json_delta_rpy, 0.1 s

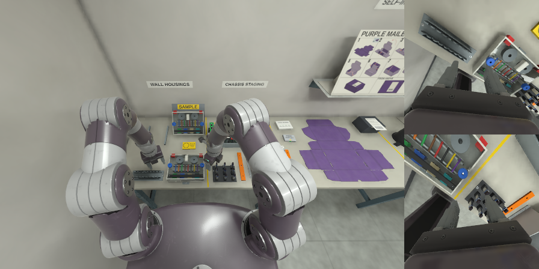R 386 -55 130, 0 0 -100, 79 -61 0, 60. L 386 246 130, -1 -1 -100, 42 -91 0, 60. Base. Head 0 52. Camera 18 1 850, 62 0 -78, 0 -100 0

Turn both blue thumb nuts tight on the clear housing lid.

{"done": true}
